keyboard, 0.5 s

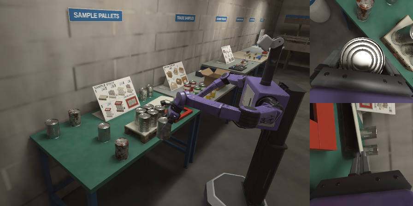R 246 789 1811, -96 17 21, -17 -99 3, 2. L 88 612 1003, -46 89 1, 1 0 100, 89. Base. Camera 847, 3 42 91, 100 -6 0

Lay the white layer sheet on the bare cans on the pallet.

R> a1 r23 s6 x2 L> x10
